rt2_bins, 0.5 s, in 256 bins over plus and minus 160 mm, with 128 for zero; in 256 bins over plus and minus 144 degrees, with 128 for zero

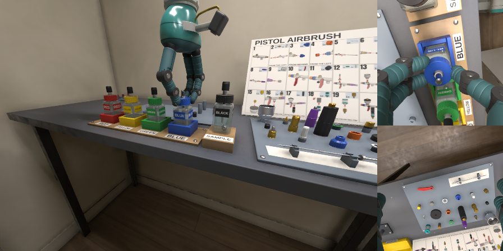R 352 -119 259, 0 0 -100, 0 100 0, 126, tips 0 -75 146, 12 74 147, -12 74 147. L 388 218 86, 0 0 -100, -100 5 0, 23, tips 0 20 145, 12 -20 146, -12 -21 145. Base. Head 34 20. Camera 169 52 122, 77 53 -35, 56 -83 0

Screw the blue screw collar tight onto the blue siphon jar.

0 128 128 128 128 128 128 0 128 128 128 128 128 128 128 128 128 129 130 128 128 128 88 238 128 128 128 128 128 128 128 128 128 128 128 128 128 128
